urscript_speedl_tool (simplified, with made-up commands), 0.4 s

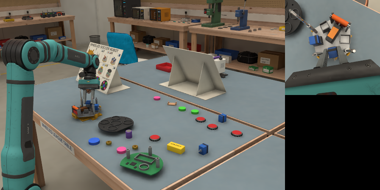R -320 609 1597, -5 87 -50, -99 0 11, 30. Base. Camera 670, -1 34 94, 100 4 0

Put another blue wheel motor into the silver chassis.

speedl(in_tool([0.108, -0.021, -0.154, 0.00, 0.00, 0.00]), a=5)
rq_move(185)
set_base([0.000, 0.000, 0.000])
